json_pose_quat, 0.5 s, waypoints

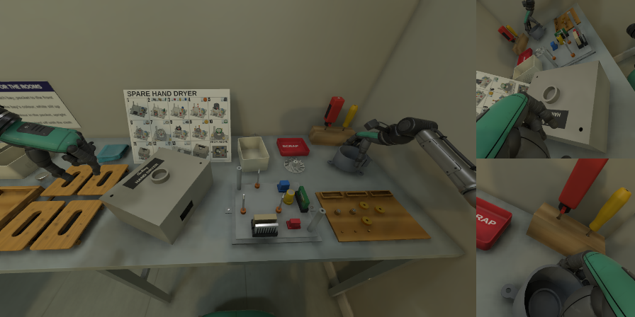R 627 -479 63, 3 17 -98, 99 -15 0, 96, tips 15 -13 123, 21 104 124, 4 101 125, -13 97 121, -28 94 107. L 421 366 195, -1 -1 -100, -27 96 0, 26, tips 15 -19 124, 15 -75 125, 7 -43 74, -10 -40 66, -21 -39 59. Base. Camera 145 -3 479, 75 -3 -66, -3 -100 0
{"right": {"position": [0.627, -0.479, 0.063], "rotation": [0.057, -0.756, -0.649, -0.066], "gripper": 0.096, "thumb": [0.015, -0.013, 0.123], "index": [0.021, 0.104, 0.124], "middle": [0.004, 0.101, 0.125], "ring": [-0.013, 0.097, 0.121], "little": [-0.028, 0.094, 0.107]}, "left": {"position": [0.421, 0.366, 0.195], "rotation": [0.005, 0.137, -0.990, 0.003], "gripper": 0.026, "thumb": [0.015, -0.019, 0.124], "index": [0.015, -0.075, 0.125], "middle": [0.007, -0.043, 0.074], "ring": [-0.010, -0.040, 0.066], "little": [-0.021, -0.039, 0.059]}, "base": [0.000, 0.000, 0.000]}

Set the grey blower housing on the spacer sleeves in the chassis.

{"right": {"position": [0.629, -0.479, 0.068], "rotation": [0.039, -0.910, -0.404, -0.081], "gripper": 0.085, "thumb": [0.015, 0.022, 0.128], "index": [0.020, 0.086, 0.128], "middle": [0.005, 0.086, 0.125], "ring": [-0.013, 0.094, 0.122], "little": [-0.028, 0.095, 0.107]}, "left": {"position": [0.421, 0.366, 0.194], "rotation": [0.006, 0.139, -0.990, 0.005], "middle": [0.007, -0.044, 0.073], "ring": [-0.010, -0.040, 0.065]}}
